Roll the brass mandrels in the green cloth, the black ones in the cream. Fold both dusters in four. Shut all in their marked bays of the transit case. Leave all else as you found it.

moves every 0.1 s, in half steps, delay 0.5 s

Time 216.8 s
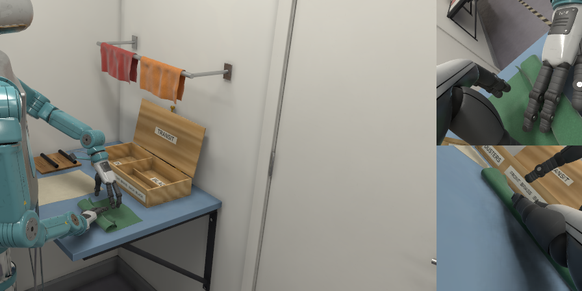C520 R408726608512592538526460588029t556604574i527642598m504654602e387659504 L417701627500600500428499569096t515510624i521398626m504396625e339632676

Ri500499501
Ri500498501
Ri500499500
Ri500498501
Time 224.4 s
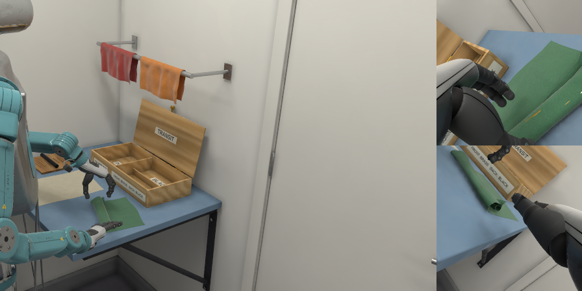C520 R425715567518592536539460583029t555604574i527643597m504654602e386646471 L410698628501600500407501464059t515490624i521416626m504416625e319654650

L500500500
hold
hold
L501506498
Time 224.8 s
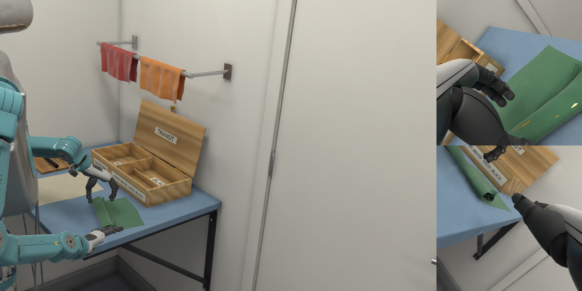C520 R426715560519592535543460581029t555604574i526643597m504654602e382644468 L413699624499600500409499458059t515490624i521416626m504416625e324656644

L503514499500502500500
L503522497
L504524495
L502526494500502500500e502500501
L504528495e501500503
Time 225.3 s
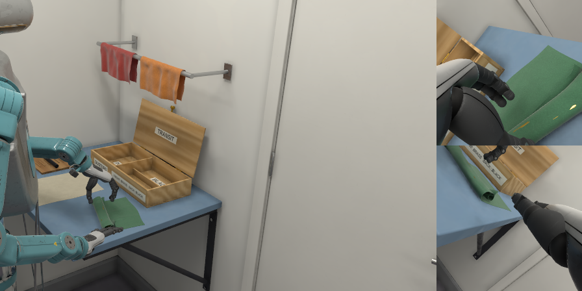C520 R426715560519592535543460581029t555604574i526643597m504654602e381644468 L414699624499600500410500457059t515490624i521416626m504416625e324656643

L503528497501502498500
L504524495
L504522495498502499500
L503520497
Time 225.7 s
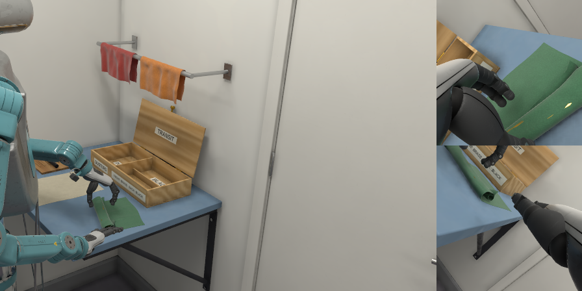C520 R426715560519592535543460581029t555604574i526643597m504654602e381644468 L414703623499600500409499458059t515490624i521416626m504416625e324657642

hold
L501502498
hold
hold
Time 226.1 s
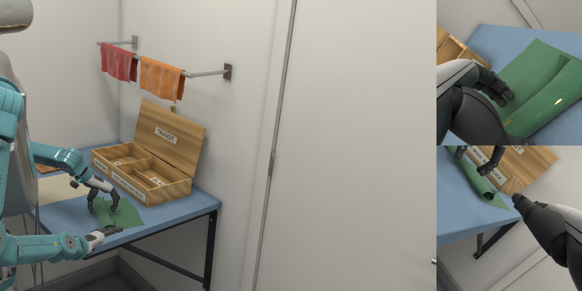C520 R426715560520592535543460581029t555604574i526643597m504654602e381644468 L415709622500600501409500460059t515490624i521416626m504416625e325657642

Lt500498500i500501500m500502500
Lt500495500i500504500m500505500
hold
Lt500495500i500505500m500505500
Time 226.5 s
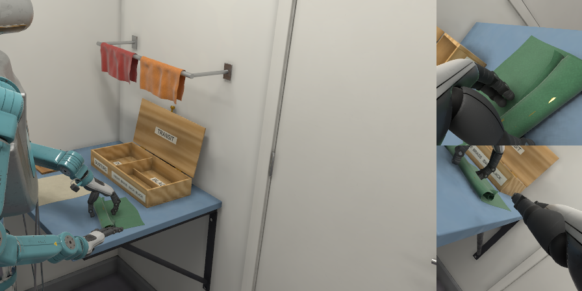C520 R426715560519592535543460581029t555604574i526643597m504654602e381644468 L415711622500600500408500460059t515490624i521416626m504416625e325657641

Lt500496500i500505500m500505500
Lt500496500i500505500m500505500
Lt500496500i500506500m500505500
Lt500496500i500506500m500505500
Lt500496500i500506500m500505500
Lt500496500i500506500m500505500
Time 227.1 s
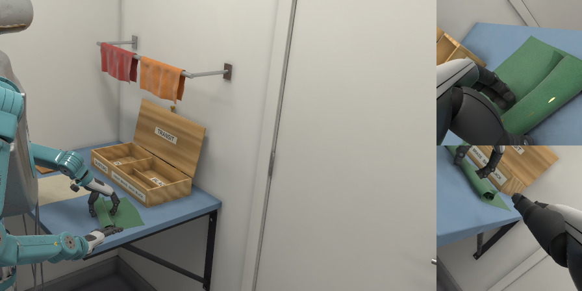C520 R426715560519592535543460581029t555604574i526643597m504654602e381644468 L415711621500600500408500460050t515485624i521420626m504421625e325657641

Lt500496500i500506500m500505500
Lt500495500i500506500m500505500
Li500507500m500506500
Lt500498499i500503499m500506499
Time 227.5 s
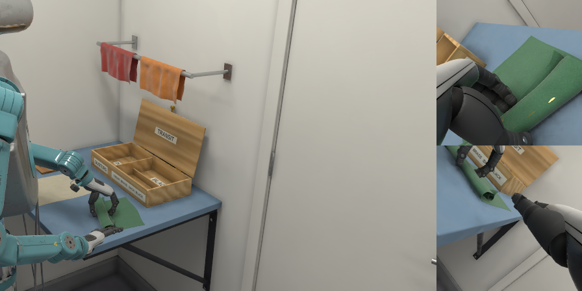C520 R426715560519592535543460581029t555604574i526643597m504654602e381644468 L415711621500600500408500460039t515481624i521427626m504427625e325657641

Lt500498499m500507499
Lt500493499i500506499m500503499
L498502499t501488498i500509498m500503498
Lt501484498i500511498m500504498
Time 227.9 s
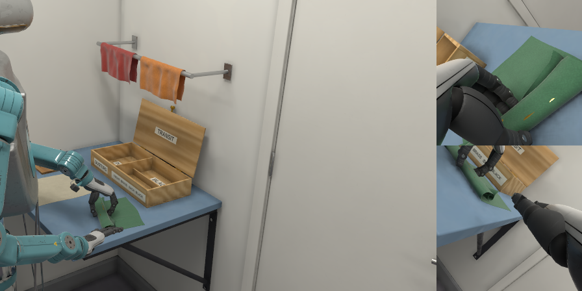C520 R426715560519592535543460581029t555604574i526643597m504654602e381644468 L415711621500600500408500460034t515480625i521431626m504431626e325657641

hold
hold
hold
hold
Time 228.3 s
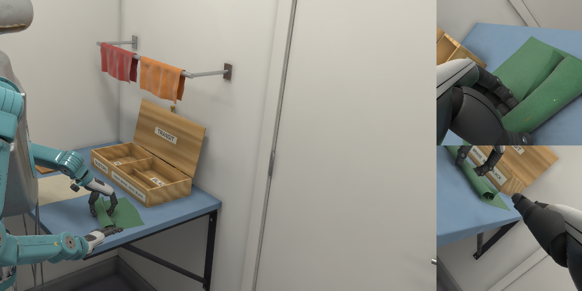C520 R426715560519592535543460581029t555604574i527643597m504654602e381644468 L416711622500600500408500460034t515482625i521434626m504433626e325657641

L494502498502498501500
L491502495502494501500
L487502489500490500500
L485502488500490500500
L483502488500488500500
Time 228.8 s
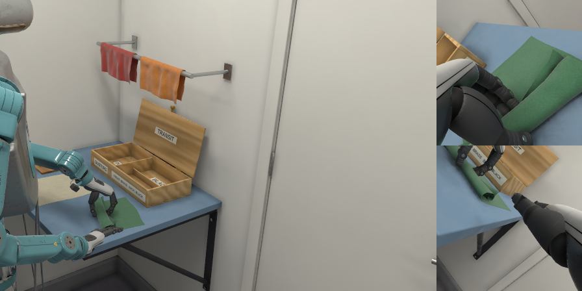C520 R426715560520592535543460581029t555604574i526643597m504654602e381644468 L415711621500600499408500460033t515482625i521434626m504434625e325657641

L483502488500488500500
L482502485500488500500t501485497
L480502484500486500500
L480502484500484500500
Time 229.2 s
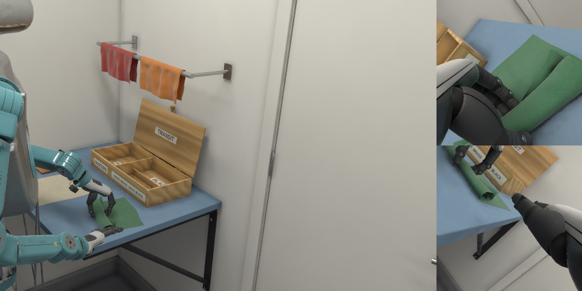C520 R426715560519592535543460581029t555604574i526643597m504654602e381644468 L413711620500600500410500455033t515481625i521434626m504433626e324658639

L480502484500484500500
L478502484500486500500
L478502484500486500500
L478502484500486500500
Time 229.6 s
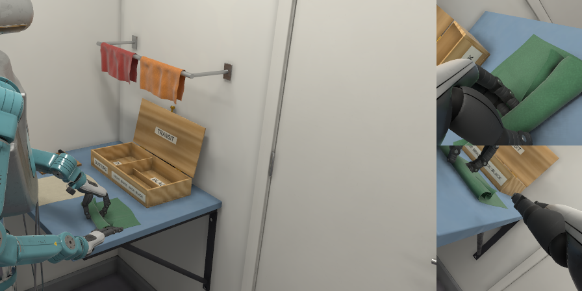C520 R426715560519592535543460581029t555604574i526643597m504654602e381644468 L410711617500600500415500448033t515481625i521434626m504433626e322659635

L480502484500484500500
L480502484501486503500e494500481
L480502484501486503500e495500483
L482502485500486500500
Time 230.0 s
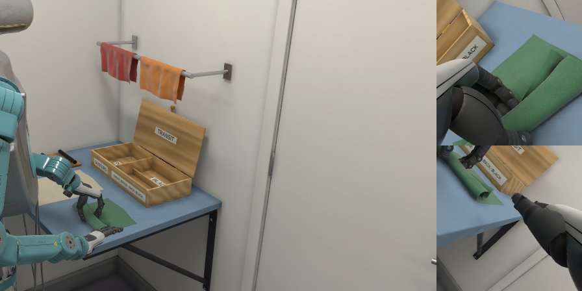C520 R426715560519592535543460581029t555604574i526643597m504654602e381644468 L406711614501600500421500438033t515481625i521434626m504433626e319660630

L482502485500488500500
L484502486500488500500
L485500488500488500500
L486502491500490500500
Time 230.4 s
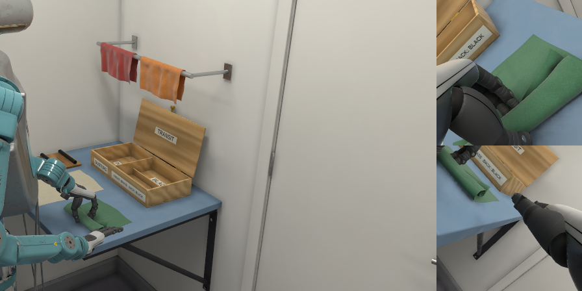C520 R426715560519592535543460581029t555604574i526643597m504654602e381644468 L402711611500600500428500430032t515481625i522434626m504433626e317660625

L488502492500492500500
hold
hold
hold
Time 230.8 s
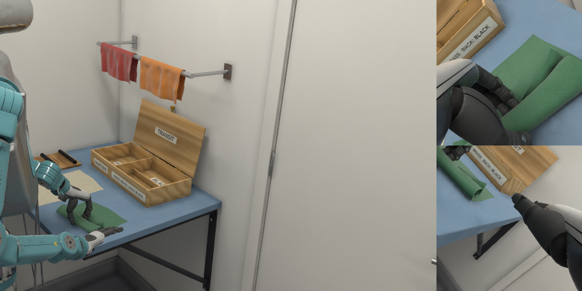C520 R426715560519592535543460581029t555604574i526643597m504654602e381644468 L398711608501600500435500424032t515481625i522434626m504433626e315660621

hold
hold
hold
hold
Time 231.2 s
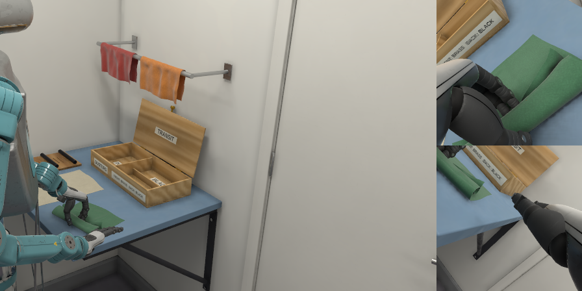C520 R426715560519592535543460581029t555604574i526643597m504654602e381644468 L396711607501600500439501421032t515481625i522434626m504433626e314660618

Lt501488498i499507498m500502499
Lt501495499i499498499m500496500
Lt501501500i500491499m500492500
Lt501502500i500491499m500491500
Lt500503500i500492500
Li500497500m500497500
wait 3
L500480500
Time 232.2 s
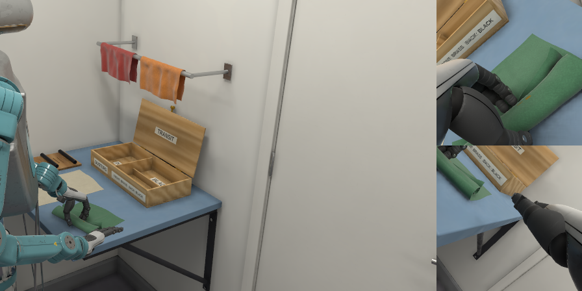C520 R426715560519592535543460581029t555604574i526643597m504654602e381644468 L396711607501600500439500421041t515481625i521425625m504425626e314660618

L498462499
L497458501
L497462503500502500500e507502517
L495468507500510500500e507500545
L491476514503518499500e502498562
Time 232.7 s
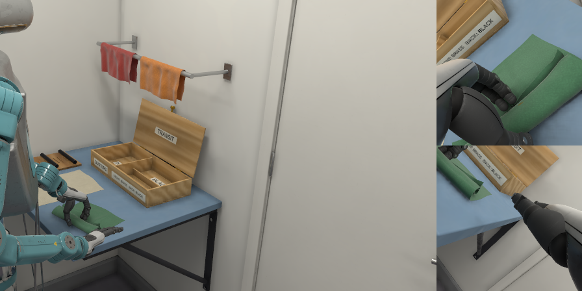C520 R426715560519592535543460581029t555604574i526643597m504654602e381644468 L396711607501600500439500421044t515483624i521424625m504423626e314660618

L485480524503522499500e486492563
R499500502 L478482533503524499500e472488562
R493500513 L473482541503524497500e462482567
R486500523500502500500 L468484548503526497500
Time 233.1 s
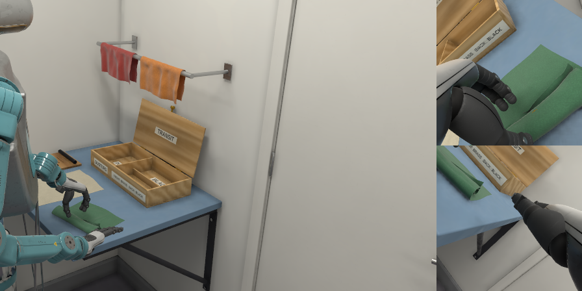C520 R426715560520592535543460581029t555604574i526643597m504654602e381644468 L396702607501600500438500422044t515483624i521424625m504423626e314660619

R481500529 L466486554501526496500
R478502533 L466490556501526496500
R477502534 L468494555503528497500
R477502536 L471496551503528497500
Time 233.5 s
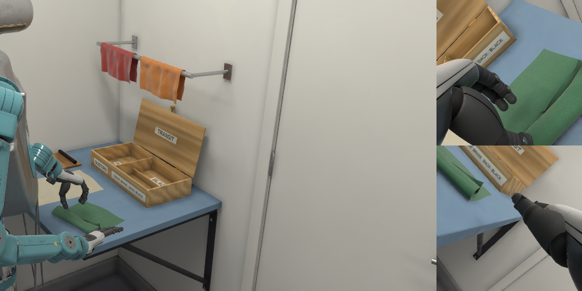C520 R426715560519592535543460581029t555604574i526643597m504654602e381644468 L392698613502600502425503433044t515483624i521424625m504423626e311658633

R475504540 L473498548501528498500
R473506541 L476498545499528497500
R472506543503500499500 L478498545499528496500
R472506543 L478498545501528496500
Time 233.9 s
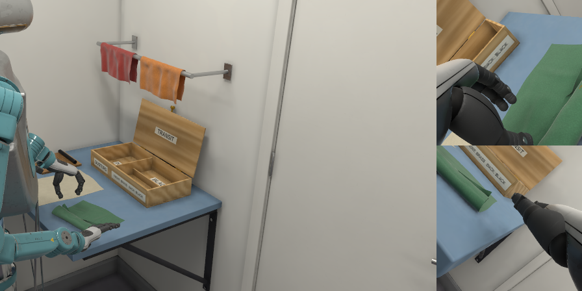C520 R422716567520592535544460580029t555604574i526643597m504654602e378647471 L385695624506600503414506450044t515483624i521424625m504423626e300651650

R470506543 L478498543501526498500
R470506543e482514534 L480500544501526498500
R473508541 L483500543501526498500
R475508540 L484500541499524497500
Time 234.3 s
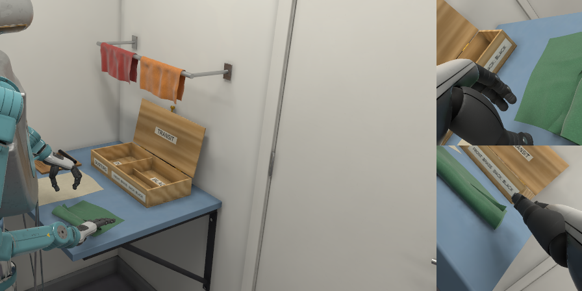C520 R416717575520591535544459580029t555604574i526643597m504654602e375650477 L379694635509600502405509469044t515483624i521424625m504423626e292638666

R474510538 L482498538499522497500
R475512536 L483498536501522498500
R475514534 L486500533501520498500
R479514531 L489502530501518498500
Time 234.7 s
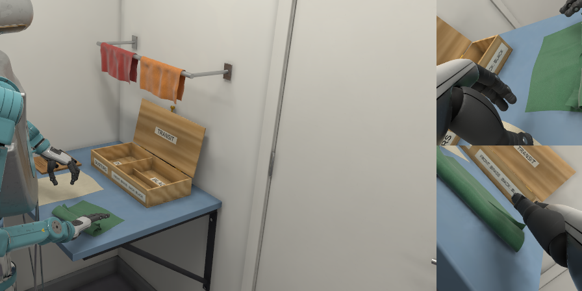C520 R410718585520591536544459580029t555604574i526643597m504654602e369654485 L374694644511599501401511489044t515483624i521424625m504423626e288623677

R483514526 L490502528501516498500
R486512523 L491500525499514497500
R491506514 L495500513499510497500
L499500504500504500500
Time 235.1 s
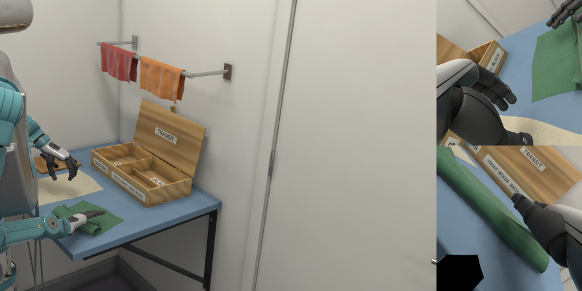C520 R404720593520591536543459580029t555604574i527643597m504654602e364656494 L371694652513599499401513506044t515483624i521424625m504423626e287610683

hold
hold
R499504497
R499506497
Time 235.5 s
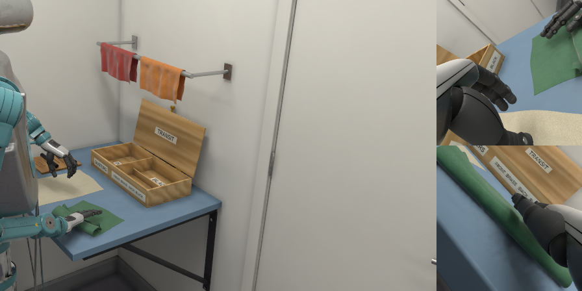C520 R401723598520591536544459580029t555604574i527643597m504654602e359657501 L369694658514599497403514518044t515483624i521424625m504423626e287604685

R499508497
R499508497
R498504499
hold
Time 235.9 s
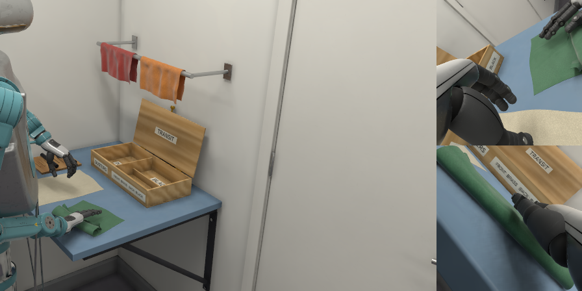C520 R401723599520591536544459580029t555604574i526643597m504654602e358657502 L369694658514599497403514519044t515483624i521424625m504423626e288604686

hold
R500500500501500503500
R500502500
R500504500500500500500
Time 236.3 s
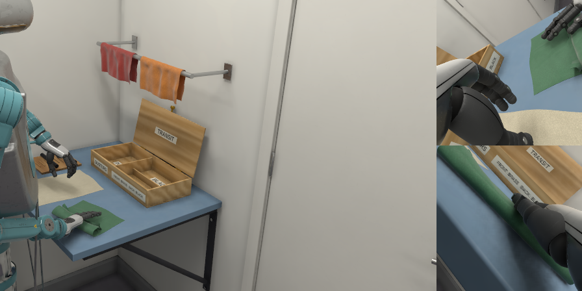C520 R400725598520591536544459580029t555604574i526643597m504654602e357656502 L369694658514599497403514519044t515483624i521424625m504423626e288604686

R500506500
R498508499
R499508497
R501508498t501499501
hold
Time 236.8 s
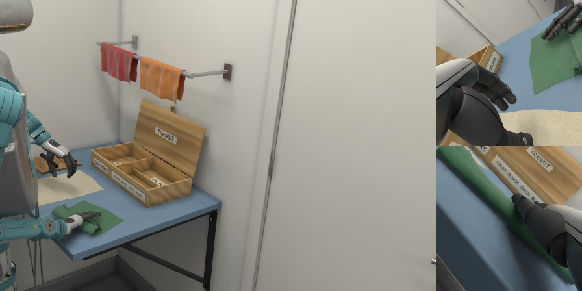C520 R400725598519591537544459580029t555604574i526643597m504654602e358657502 L369694658514599497403514519044t515483624i521424625m504423626e288604686

hold
Rt502498502
Rt502498503
hold
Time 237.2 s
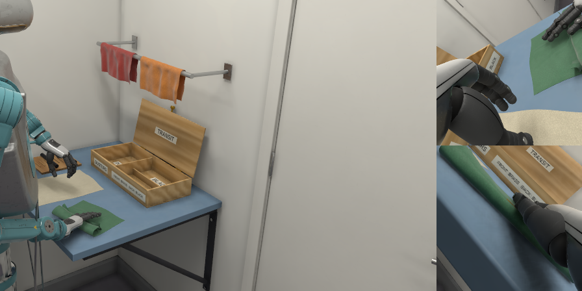C520 R400726598519591537544458579029t555605573i526643597m504654602e357656503 L369694658514599497403514519044t515483624i521424625m504423626e288604686

hold
hold
Rt501498503
hold
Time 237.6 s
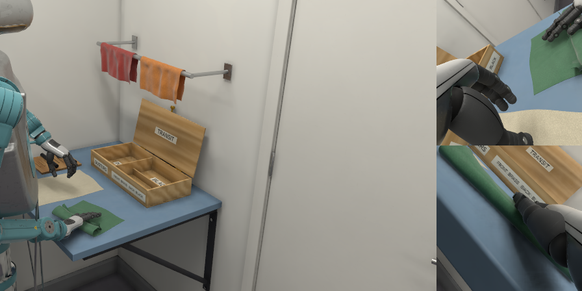C520 R400726598519591537544458579029t555605573i526643597m504654602e357657503 L369694658514599497403514519044t515483624i521424625m504423626e288604686

Rt502497503
R502508501t503497503
R505506504t502497503
R507506505
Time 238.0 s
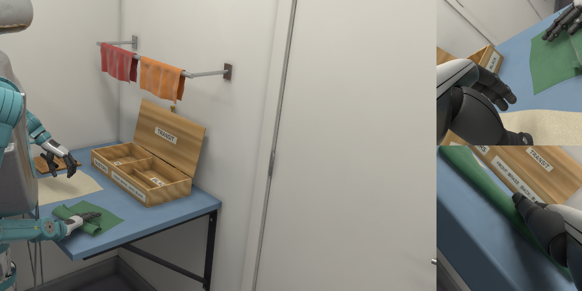C520 R400726598519591538544458579029t555605573i526643597m504654602e357657503 L369694658514599497403514518044t515483624i521424625m504423626e288604686

R508508507
R509508510
R509506510
R509508510
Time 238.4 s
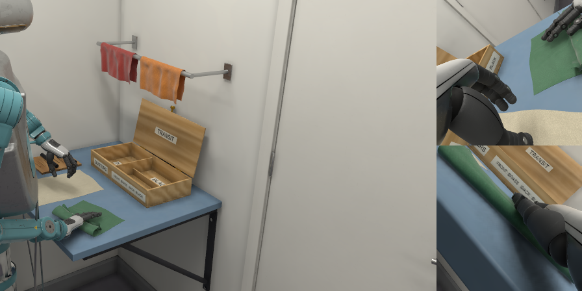C520 R401726599519591538544458579029t556604574i526643597m504654602e357657504 L369694658514599497403514519044t515483624i521424625m504423626e288604686

R509508510
R509508510
R509508510t500499502
R509508510
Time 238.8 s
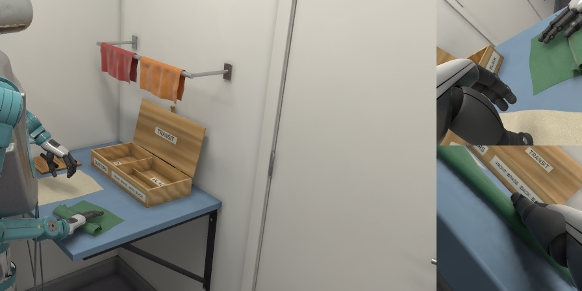C520 R402726601519590538544457579030t557603574i526643597m504654602e359657505 L369694658514599497403514519044t515483624i521424625m504423626e288604686

R509508510
R511508510
R511508510t499499502
R509508510t498499502
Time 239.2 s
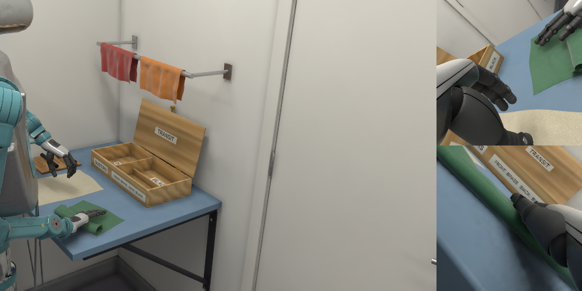C520 R404726603519591538544458579030t557603575i526643597m504654602e361658507 L369694658514599497403514519044t515483624i521424625m504423626e288604686

R508508507
R506506506t499500502
R506506506t502499502
R507506505
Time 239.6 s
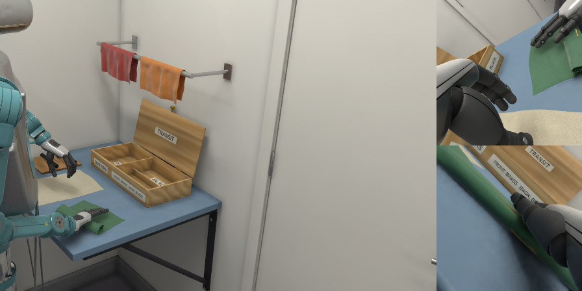C520 R406725606519591538544457579030t557603574i526643597m504654602e363659508 L369694658514599497403514519044t515483624i521424625m504423626e288604686

Rt499500501
hold
Rt499500501
hold
